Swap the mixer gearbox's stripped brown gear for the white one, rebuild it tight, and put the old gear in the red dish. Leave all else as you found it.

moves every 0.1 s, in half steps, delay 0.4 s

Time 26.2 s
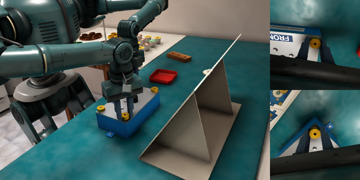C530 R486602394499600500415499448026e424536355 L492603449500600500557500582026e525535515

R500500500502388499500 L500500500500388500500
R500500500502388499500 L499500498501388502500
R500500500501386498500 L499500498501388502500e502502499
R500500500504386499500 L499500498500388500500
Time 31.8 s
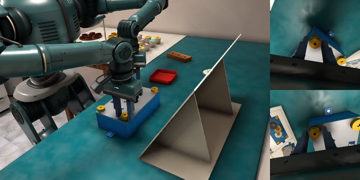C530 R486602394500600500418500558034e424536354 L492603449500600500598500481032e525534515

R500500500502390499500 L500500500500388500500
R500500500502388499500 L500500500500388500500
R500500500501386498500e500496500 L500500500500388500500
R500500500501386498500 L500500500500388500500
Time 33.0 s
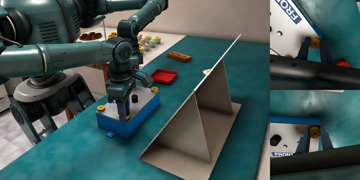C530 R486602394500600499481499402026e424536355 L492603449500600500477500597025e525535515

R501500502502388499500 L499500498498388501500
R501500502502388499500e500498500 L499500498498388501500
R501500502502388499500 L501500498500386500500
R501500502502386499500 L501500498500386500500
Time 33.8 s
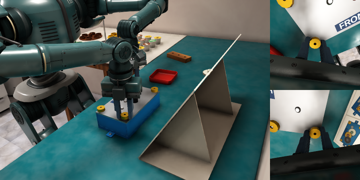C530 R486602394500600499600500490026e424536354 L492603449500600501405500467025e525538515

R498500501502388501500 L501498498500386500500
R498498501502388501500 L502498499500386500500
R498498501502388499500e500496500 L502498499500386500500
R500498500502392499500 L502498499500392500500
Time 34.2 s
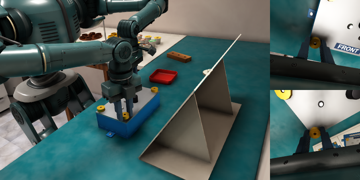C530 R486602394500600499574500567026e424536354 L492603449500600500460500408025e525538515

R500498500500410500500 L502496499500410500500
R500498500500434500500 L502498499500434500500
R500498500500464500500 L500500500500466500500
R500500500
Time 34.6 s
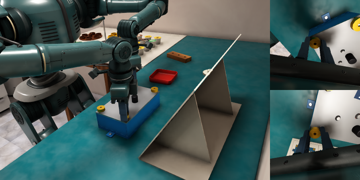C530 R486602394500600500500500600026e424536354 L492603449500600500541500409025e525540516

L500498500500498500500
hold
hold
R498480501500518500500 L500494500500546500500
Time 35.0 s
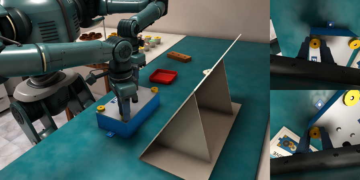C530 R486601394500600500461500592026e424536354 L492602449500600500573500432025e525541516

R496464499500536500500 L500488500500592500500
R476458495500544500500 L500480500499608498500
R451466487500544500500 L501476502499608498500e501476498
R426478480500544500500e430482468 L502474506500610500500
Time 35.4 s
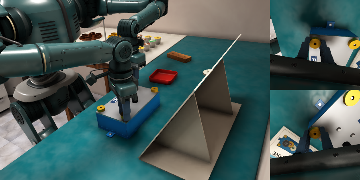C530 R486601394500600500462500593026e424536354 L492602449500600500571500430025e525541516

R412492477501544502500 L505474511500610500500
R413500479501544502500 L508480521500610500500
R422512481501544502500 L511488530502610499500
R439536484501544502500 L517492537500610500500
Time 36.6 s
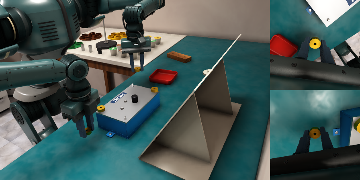C530 R457612387500600500553500585026e397539345 L498594462500600500400500506025e524535532

R500504500 L506542513500610500500
L505544509500610500500
R500500500500500500514 L502546506500610500500e499514502
L501544502500610500500e501508496
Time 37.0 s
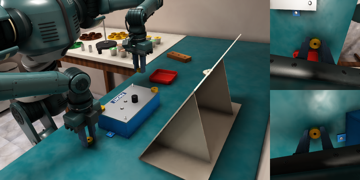C530 R457620387500600500555500583026e398543345 L501599468500600500444500583025e522537539

L500542500500604500500e502506491
L500546500500572500500e502512491
L500548500500536500500e500522494
L500538500500514500500e500518494
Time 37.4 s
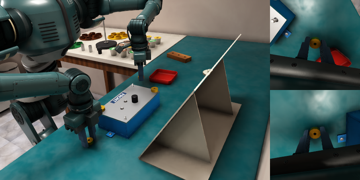C530 R457620387500600500555500583026e398543345 L501608469500600500512500599025e522540540

L500524500
L500512500
L500504500500500500515
hold
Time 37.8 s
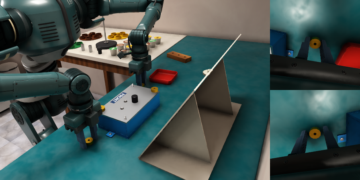C530 R457620387500600500555500583040e398543345 L501618469500600500554500584025e522543539

L500500500
hold
hold
hold
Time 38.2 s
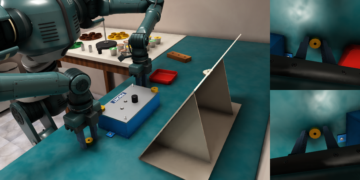C530 R457620387500600500555500583040e398543345 L501620469500600500555500584035e522544538

R500480500 L500480500
R500458500500506500500 L500458500
R501446502500536500500 L501432498500496500500
R501444502500570500500 L502416491500492500500
R503446503500592500500 L505410482500488500500
R504448507501602502500 L510418470500488500500
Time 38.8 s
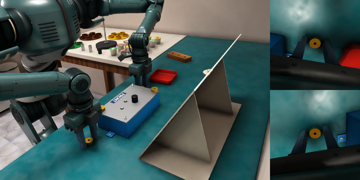C530 R457618387500600500555500583040e398542345 L501619469500600500555500584040e522544538

R505450511499606502500 L517444451500488500500
R508454514499606502500e513476502 L522472433500488500500
R509462518501606502500e518476503 L528492417500486500500
R510468522500606500500e520484505 L530498410500486500500
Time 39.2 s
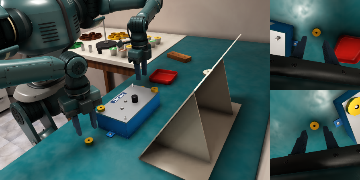C530 R457606388501600500586499551040e396539345 L502602467500600500550500587040e522537539

R512480528498606501500e526490505 L529502413500488500500
R513490532499606502500e533494507 L527504421500488500500
R517496537501606502500e538496510 L521508442498488501500
R520500540500606500500e541498511 L514510463498488499500
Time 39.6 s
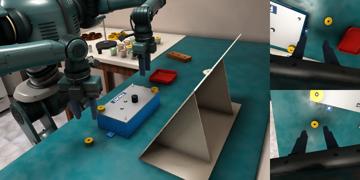C530 R458596391500600500597500476040e399534345 L506594454500600500542500591040e524533526

R518502541498606501500e544496515 L507508481499492498500
R516502535498606501500
R513502530500606500500
R511504524500608500500
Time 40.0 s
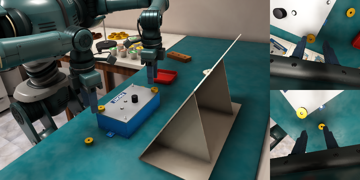C530 R461593397500600500552500414040e406533347 L512595437500600501533500594040e525534511

R507506517501608502500
R505506511501600502500
R502504506500562500500
R501502502500522500500
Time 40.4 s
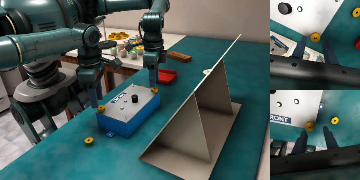C530 R465594405500600500476500403040e414532350 L513596435500600500530499596040e524534508

hold
hold
R500520500500500500494 L500520500500500500493
R500538500 L501538502
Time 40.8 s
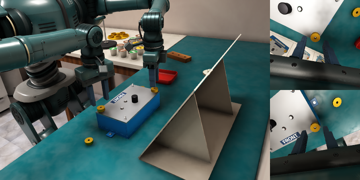C530 R466595408500600500421500438040e417534351 L513596435500600500530500596040e524534509

R500542500e504516501 L501540502
R500532500e504506501 L500530500
R500516500e503506503 L498518501
R498506501e500502500 L500506500
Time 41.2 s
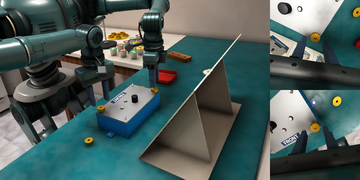C530 R466596408500600500420500439039e417535351 L513597435501600500530500596036e525535509

hold
hold
R500500500500476500466 L500500500498476501466
R500500500500450500500 L500500500498450501500e501494502
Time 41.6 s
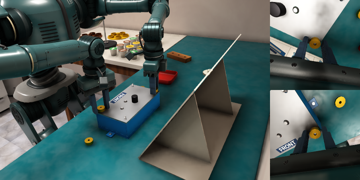C530 R466603408500600500420500439034e418537351 L513604435500600500530499596033e524538508

R500500500499422498500 L500500500500422500500
R502498499499400498500 L500498500500402500500
R502498499502390499500 L500498500500390500500
R502498499502388499500 L500498500500388500500
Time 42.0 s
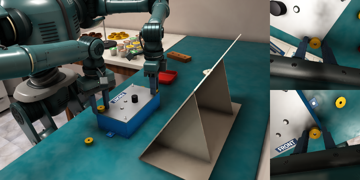C530 R466603408500600501425500434032e418537351 L513604435500600500523500597033e525538509

R502498499501388498500e500490500 L500498500500388500500
R502498499501388498500 L500498500500388500500
R500498500501386498500 L500498500500388500500
R501498502501386498500 L500498500500388500500
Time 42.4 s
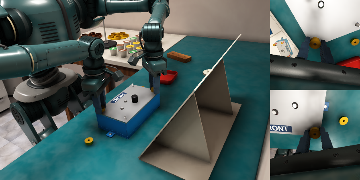C530 R466603408500600500483500402025e418537351 L513604435500600500457500591026e524538509

R501498502502388499500 L500498500498388501500
R501498502502388499500e500492500 L500498500498388501500e501494502
R501498502502388499500 L500498500500388500500
R501498502502388499500 L500498500500388500500
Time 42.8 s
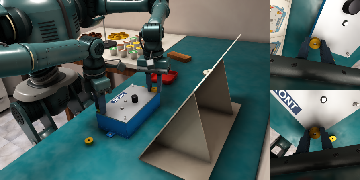C530 R466603408500600500569500428025e418535351 L513604435500600500402500520026e524539508

R501498502502386499500 L500498500500388500500
R501498502502386499500e500494500 L500498500500388500500
R501498502502388499500 L500498500500388500500
R499498502502388499500 L500498500500388500500
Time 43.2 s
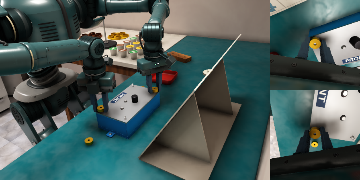C530 R466603408500600500600500492025e418534352 L513604435500600500413500450026e524538508

R498498501504388499500e495492497 L500498500500388500500
R498498501504388499500 L500498500500388500500
R498498501502388499500 L500498500500388500500
R498498501502390499500 L500498500500392500500
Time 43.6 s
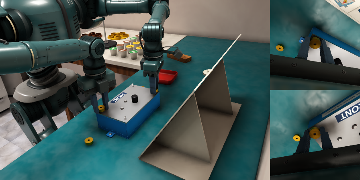C530 R466603408500600499573501568025e419534352 L513604435500600500478500402026e524540509

R498498501502410499500 L500498500500410500500
R498498501502438499510 L500498500500438500510e501494502
R498498501502488499508 L500498500500488500508
R498498501500536500500e500494500 L500498500500536500500
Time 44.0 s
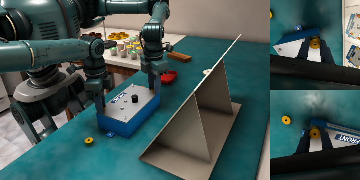C530 R466603408500600500489500599025e419533352 L513604435500600500565500424026e524541509

R500500500501576502500 L500502500500576500500
R502502499501600502500 L500502500500602500500
R499502498501610502500 L498502501500612500500
R499500498498612501500e498500499 L498500501500612500500
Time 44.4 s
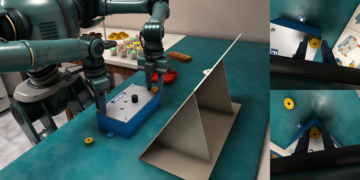C530 R466603408500600500457500590034e418533352 L513603435500600500586500450034e524540509

R500500500498612501500 L500500500500612500500e501498502
R501498502498612501500 L500498500500612500500
R500498500500614500500 L502498499500612500500
R500502500501614502500 L500502500500612500500
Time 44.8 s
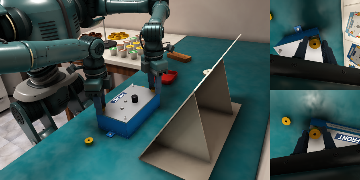C530 R466603408500600501532499595033e418533352 L513604435500600500526500403034e524540509

R500500500501612502500 L500500500500612500500
R500500500498612501500e500500500 L500500500500612500500e499494498
R500500500498612501500 L500500500500612500500
R500500500500612500500 L500500500500612500500
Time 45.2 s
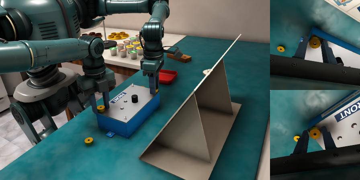C530 R466603408500600500587500549033e418534352 L513604435500600500455500411034e524539509

R500500500501612502500 L500500500500614500500
R500500500501612502500e500498500 L500500500500614500500
R500500500498612501500 L500500500500612500500
R500500500498612501500 L500500500500612500500
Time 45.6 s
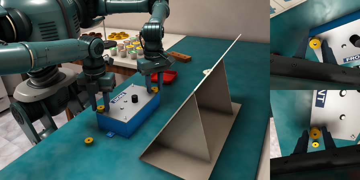C530 R466603408500600500591500459033e418535351 L513604435500600500402500483034e524539508

R500500500501612502500 L500502500500612500500
R502500499500614500500 L500500500500612500500
R500500500498614501500e502502499 L500500500500612500500
R498500501499608502500 L500498500500608500500e501496502
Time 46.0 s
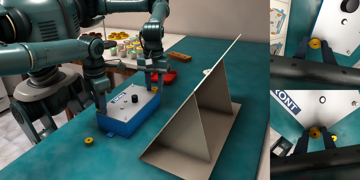C530 R466603408500600500541500409033e418535351 L513603435500600500415500553034e524538508

R500500500501588502500 L500498500500590500500
R500500500500560500488 L500500500500562500487
R500500500500512500500 L500500500500512500500
R500500500500464500500 L500500500500464500500
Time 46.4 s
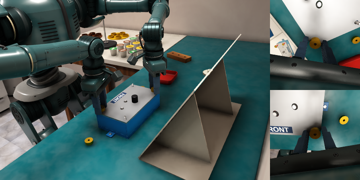C530 R466603408501600500459500409033e418537351 L513604435500600500482500598034e524538508

R500500500500424500500 L500500500500424500500
R500500500500400500500 L500500500500400500500e501494498
R500500500499390498500e502490501 L500500500500388500500
R500500500501388498500 L500500500500386500500
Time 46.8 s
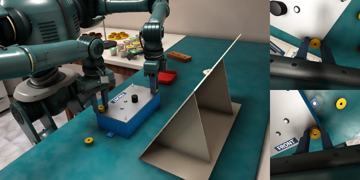C530 R466603408500600500425501433026e418537351 L513604435500600500525500597026e525538509

R500500500502388499500 L500500500500388500500
R500500500502388499500 L500500500500388500500
R500500500502388499500e500490500 L500500500500388500500
R500500500502386499500 L500498500500388500500
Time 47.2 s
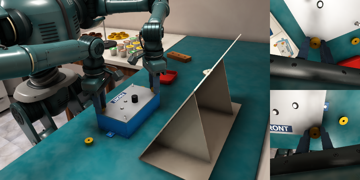C530 R466603408500600500483500402026e418536351 L513604435500600500459500591025e525537508

R500500500502386499500 L500498500500388500500
R500500500502388499500 L500498500500386500500
R500500500502388499500 L500498500498386501500
R500500500502388499500e500490500 L500498500498388501500
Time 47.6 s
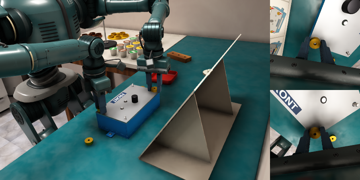C530 R466603408500600500561500421026e418535352 L513604435500600500405500532025e525538508

R500500500502388499500 L500498500500388500500
R500500500501388498500 L500498500500388500500
R500498500501388498500 L500498500500388500500
R500498500501386498500 L500498500500386500500e501496502
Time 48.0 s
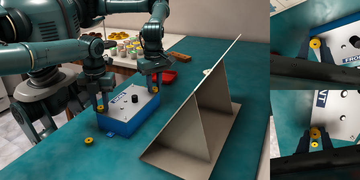C530 R466603408500600500600500492026e418535352 L513604435500600500413500451025e524539509

R500498500499386498500 L500498500500386500500
R500498500499388498500 L500498500500388500500
R500498500502388499500e503492503 L500498500500388500500
R500498500502392499500 L500498500500392500500
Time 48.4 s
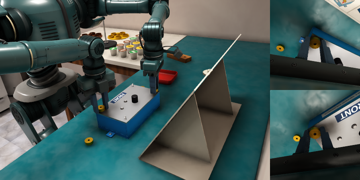C530 R466603408500600500573500568026e418534352 L513604435500600500478500403025e524540509

R500498500501410498500 L500498500500410500500
R500500500501434498500 L500498500498434501500
R500500500500464500500 L500498500498464501500
hold
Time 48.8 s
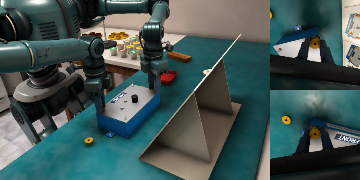C530 R466603408500600500498500600026e419533352 L513604435500600500557500418025e524540509

hold
hold
hold
hold
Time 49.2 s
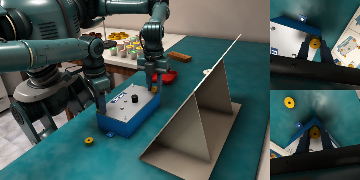C530 R466603408500600500451500587026e418533352 L513603435500600500590500456025e524541509

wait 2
R500500500500522500510 L500496500500524500510
R500500500500548500508 L500496500500550500508
R500500500500576500500e500496500 L500498500499578498500e501490496
R500500500501598502500 L500502500499600498500
R500498500499606502500 L500500500500610500500
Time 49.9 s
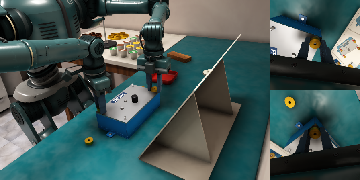C530 R466603408500600500452500588026e419533352 L513603435500600500589500454025e524541509

R498500501499608502500 L500500500500612500500
R500500500500610500500 L500500500500612500500
R500500500500610500500 L500502500500612500500
R500500500498608501500e500500500 L500500500500612500500e499492496
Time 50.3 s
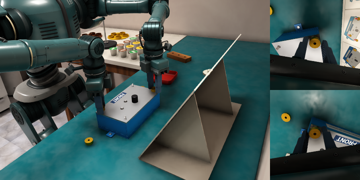C530 R466603408500600500510500599034e418532352 L513603435500600500546500411033e525539509

R500500500499608502500 L500500500500612500500
R500500500501608502500 L500500500500612500500
R500500500500610500500 L500500500500614500500
R500500500498610501500e502498501 L500500500500614500500
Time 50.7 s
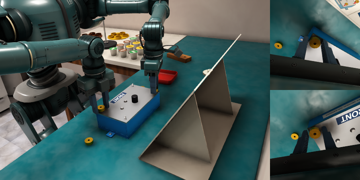C530 R466603408500600500579500561034e418534351 L513603435500600500465500406033e525540509

R500500500498608501500 L500500500500612500500
R500500500500608500500 L500500500500612500500
R498500501501608502500 L500502500500612500500
R500500500501608502500 L500500500500612500500
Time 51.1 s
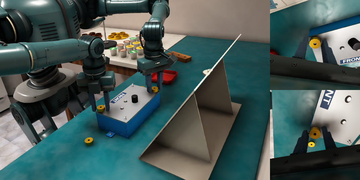C530 R466603408500600500599500485034e418535351 L513603435500600500407500463033e524539509

R500500500498610501500e500500500 L501500502500612500500
R500500500498610501500 L500500500500612500500e501490502
R500500500499608502500 L500498500500612500500
R500500500500608500500 L500498500500612500500
